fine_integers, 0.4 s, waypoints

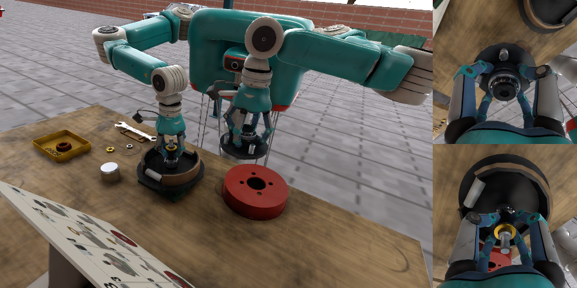R 426 -60 112, -1 0 -100, -97 23 1, 27, tips 0 -20 122, 21 0 122, 0 21 122, -20 0 122. L 428 156 238, -1 0 -100, -10 -99 0, 52, tips 0 32 123, 34 0 123, 0 -33 123, -32 0 123. Base. Camera 872 271 488, -78 -33 -53, -44 89 9
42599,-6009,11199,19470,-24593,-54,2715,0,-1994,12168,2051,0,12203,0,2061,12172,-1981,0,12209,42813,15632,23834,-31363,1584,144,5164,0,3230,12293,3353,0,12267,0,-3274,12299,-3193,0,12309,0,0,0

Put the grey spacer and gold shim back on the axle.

42540,-6118,10699,19475,-24601,-32,1356,0,-1946,12121,1904,0,12153,0,1969,12129,-1831,0,12156,42751,15604,24266,-31362,1583,122,3667,100,1132,11494,354,300,10967,900,-575,11102,-1093,300,11508,10,-1,-2
